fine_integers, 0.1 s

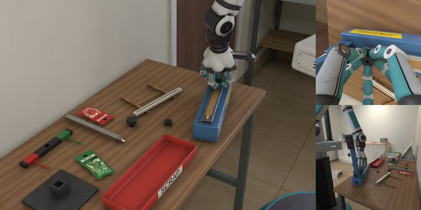R 412 223 92, 17 -25 -95, 34 92 -18, 21, tips 0 -20 145, 16 -6 145, 12 13 144, -11 14 145, -19 -7 146. Base. Camera -346 1079 731, 66 -52 -54, -63 -78 -3
41214,22346,9191,4767,28676,-3291,2088,0,-1973,14539,1624,-606,14499,1185,1260,14448,-1127,1441,14523,-1869,-702,14601,0,0,0

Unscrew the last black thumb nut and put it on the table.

41256,22219,9059,-1710,29461,-4005,588,0,-1408,14312,822,-431,14147,684,724,14157,-327,670,14007,-788,61,13918,0,-3,-1
